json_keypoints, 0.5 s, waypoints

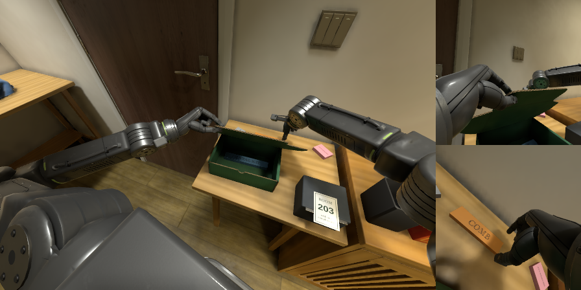R 659 72 68, -1 0 -100, 97 23 -1, 29, tips 12 10 105, 13 68 106, 5 36 62, -8 34 55, -18 33 50. L 404 224 221, 46 -79 -41, -80 -16 -58, 0, tips 14 -33 104, 14 -45 106, 5 -38 53, -9 -36 47, -18 -35 43. Base. Camera 119 45 509, 57 37 -73, 54 -84 0
{"right": {"points": [659.8, 71.2, 187.9, 634.5, 66.1, 68.1, 682.5, 77.2, 67.7], "thumb": [12.2, 10.2, 104.8], "index": [12.5, 68.1, 105.6], "middle": [4.8, 36.1, 62.0], "ring": [-8.4, 34.0, 55.1], "little": [-17.9, 33.2, 49.8]}, "left": {"points": [349.5, 318.3, 269.5, 396.5, 221.9, 214.7, 412.4, 225.1, 226.4], "thumb": [13.9, -33.4, 104.5], "index": [14.1, -44.6, 105.5], "middle": [5.2, -37.6, 53.0], "ring": [-8.7, -35.7, 47.3], "little": [-18.1, -34.8, 42.6]}, "base": [0.0, 0.0, 0.000]}

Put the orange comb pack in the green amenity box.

{"right": {"points": [661.2, 113.9, 167.7, 637.2, 108.8, 47.7, 685.3, 118.9, 47.8], "thumb": [12.3, 9.9, 104.8], "index": [12.6, 68.2, 105.6], "middle": [5.2, 36.4, 61.5], "ring": [-8.4, 34.0, 55.2], "little": [-17.3, 33.3, 49.2]}, "left": {"points": [350.0, 318.2, 268.5, 396.8, 221.8, 213.5, 413.1, 225.0, 225.5], "thumb": [13.0, -40.4, 102.1], "index": [15.5, -35.4, 102.0], "middle": [5.2, -37.7, 52.9], "ring": [-9.0, -35.2, 47.0], "little": [-17.6, -34.0, 43.1]}, "base": [-0.1, -0.1, 0.000]}
